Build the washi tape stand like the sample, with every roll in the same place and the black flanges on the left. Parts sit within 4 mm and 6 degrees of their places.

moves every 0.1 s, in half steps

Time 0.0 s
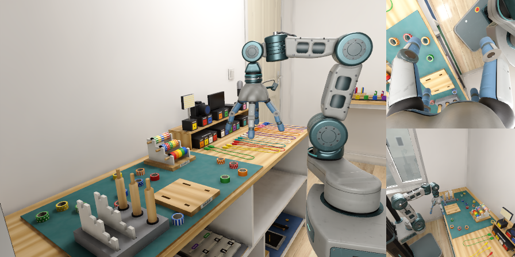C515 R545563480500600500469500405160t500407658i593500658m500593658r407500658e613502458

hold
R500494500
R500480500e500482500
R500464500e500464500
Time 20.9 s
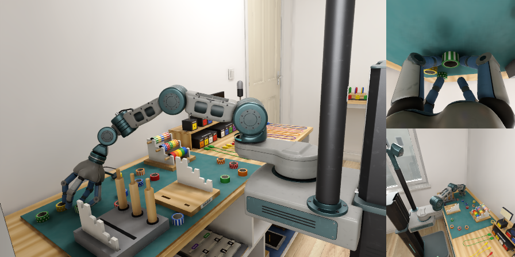C515 R381616459453581465496459409057t500461658i539500658m500537657r464500658e476533480

Rt500501500i499500500m500501500r501500500
Rt500505498i494500498m500496498r505500498
Rt500509497i488500497m500491497r510500496
Rt500510497i486500496m500488496r512500496
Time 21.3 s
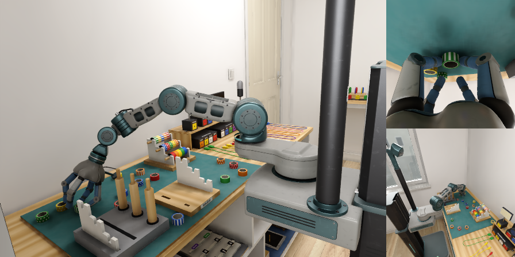C515 R381616459453581465496459409049t500463657i538500657m500532655r470500655e476533480

R500496500t500508498
R500480500m500495499
R503460500
R511432497500498500500
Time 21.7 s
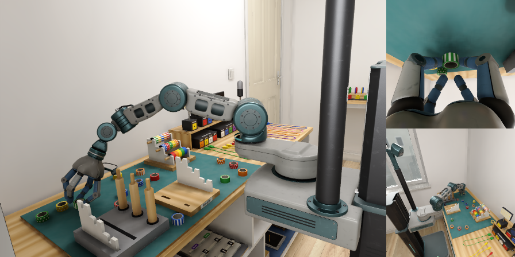C515 R381610458453581465496459409042t500464657i537500657m500525654r476500653e477531480

R521410493500494500500
R540404487500494500500e542440507
R557408479499492499500e556430504
R571412476499492499500e565424502
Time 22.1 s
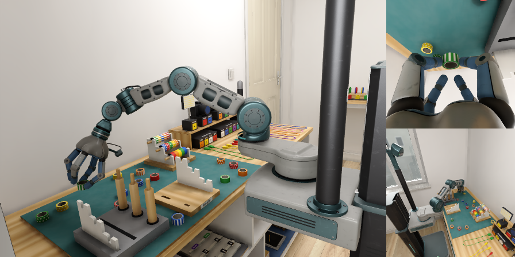C515 R391590455454581463500459409041t500464657i537500657m500525654r477500653e486518480

R576416472500492500500e571426499
R577420471500494500500
R578422472499494499500
R584428469499492499500
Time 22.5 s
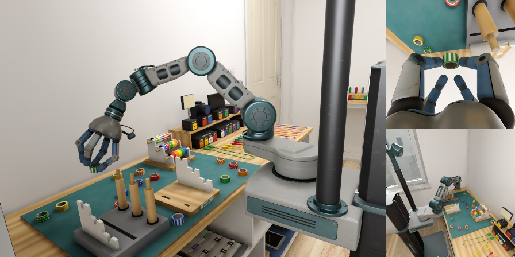C515 R407574449455581461505458409041t500464657i537500657m500525654r477500653e501502480

R587438467500492497500
R586458468500492497500
R576482472
R547506483500494500500
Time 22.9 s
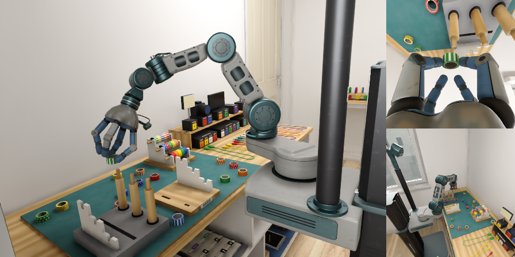C515 R423566443457581459508459409041t500464657i537500657m500525654r477500653e517493479

R523518492
R506516497
hold
hold
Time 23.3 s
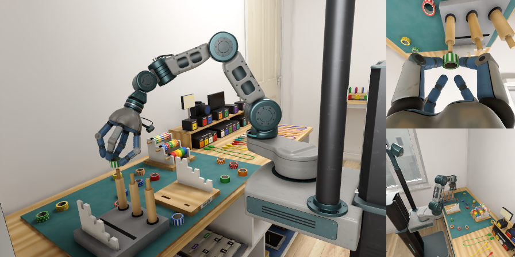C515 R426569442458581459510459409041t500465657i536500657m500525654r477500653e519493479

hold
R500502500i488501496
hold
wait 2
R500520503
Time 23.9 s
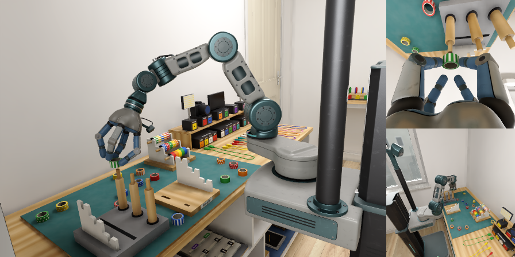C515 R426569442458581459510459409041t500465657i536500657m500525654r477500653e519493479

R501542504
R501556504i489501497
R501556501i489501497
R501556501i489501496
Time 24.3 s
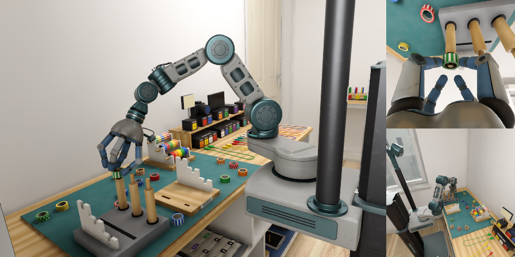C515 R426579443458581458510459410041t500465657i536500657m500525654r477500653e516495479

R500552500i489501496
R500550500i489501496
R500550500i489501497
R500548500i489501497
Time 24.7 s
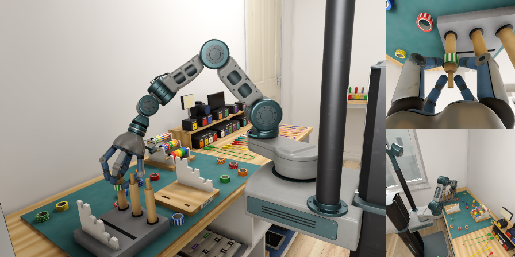C515 R426590443458581458510459410041t500464657i536500657m500525654r477500653e511498479

R501548501i489501497
R503550500i489501496
R500550500i489501496
R500544500i489501496
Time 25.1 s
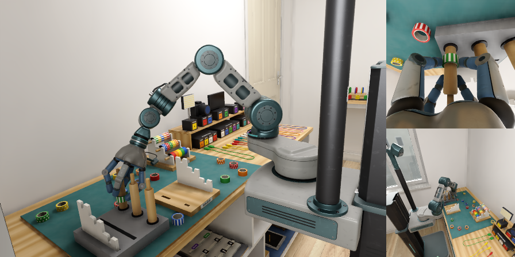C515 R426601443458581459510459410041t500464657i536500657m500525654r477500653e506502479

R500538500i489501497
R500522500i489501497
R500508500i489501497
Ri489501496
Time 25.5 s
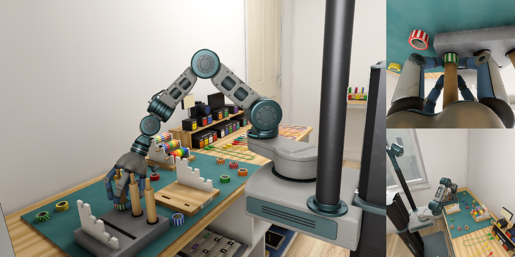C515 R426606443458581459510459409041t500464657i536500657m500525654r477500653e504505479

Ri489501496
Ri489501496
Ri489501496
Ri489501497
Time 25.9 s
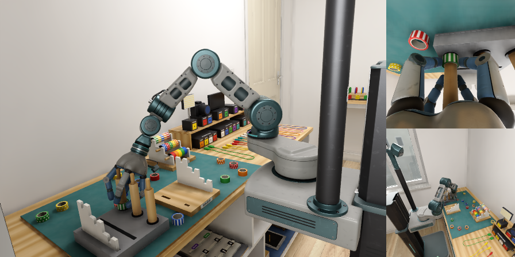C515 R426606443458581459510459409041t500464657i536500657m500525654r477500653e504505479

Rt500503499i494501498
Rt500501500i499500500
R500498500t500498500i502500500m500502500r498500500
Rt500496500i504500500m500504500r496500500
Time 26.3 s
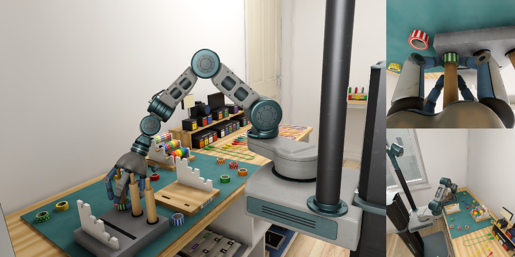C515 R426606443458581459510459409042t500463657i537500657m500525654r477500653e504505479

Rt500494500i506500500m500511502r488500502
Rt500493500i507500500m500513503r486500503
Rt500496500i504500500m500512503r487500503
Rt500500501i500500501m500508502r491500502
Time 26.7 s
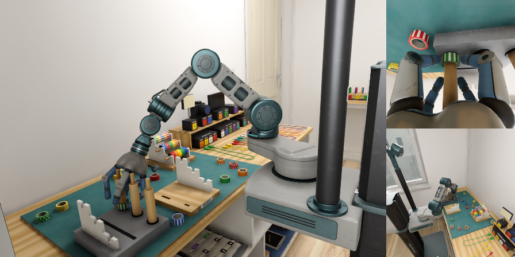C515 R426606443458581459510459409060t500456657i543500657m500535656r465500655e504505479

R500492500m500505501r494500501
R500476500t500501500i499500500
R500452500m500502500r498500501
R500424500
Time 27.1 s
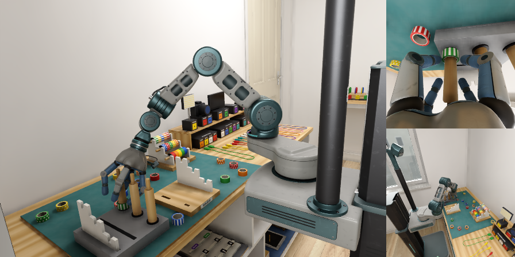C515 R426601443458581459510459409065t500457657i543500657m500542657r458500657e506502479

R500404500
R500394500
R500396500
R500406500500504497500
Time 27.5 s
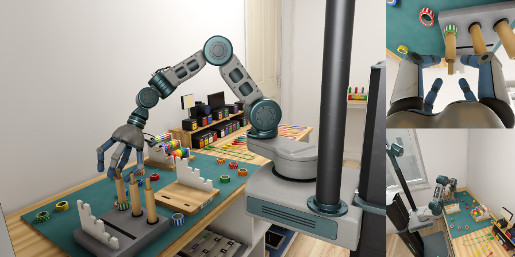C515 R426580443458581459510459409066t500457657i543500657m500542657r457500658e516495479

R503426511502510496500
R509456530500516494500
R519478554502522493500
R531492579502528490500
